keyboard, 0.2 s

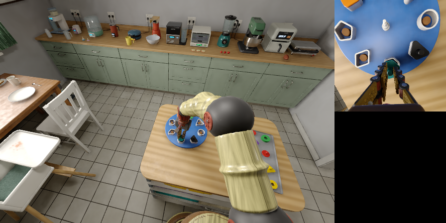R 99 830 504, 0 100 0, 88 0 -48, 14. Base. Camera 915, 0 75 66, 100 0 0

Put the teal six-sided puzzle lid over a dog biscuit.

> d3 f7 x6
